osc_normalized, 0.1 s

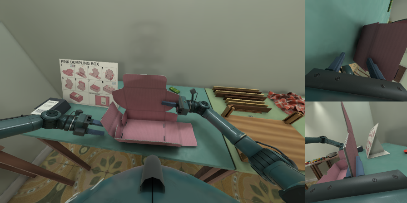R 513 -61 143, 9 99 12, 99 -8 -9, 2. L 400 245 61, 12 -82 -56, 8 -55 83, 66. Base. Head 0 42. Camera 113 0 510, 74 0 -67, 0 -100 0

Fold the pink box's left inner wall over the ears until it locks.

[0.000, 0.000, 0.000, 0.000, 0.000, 0.000, 1.00, -0.026, -0.038, 0.024, 0.004, 0.097, 0.067, -0.63, 0.000, 0.000, 0.000, 0.000, 0.000]
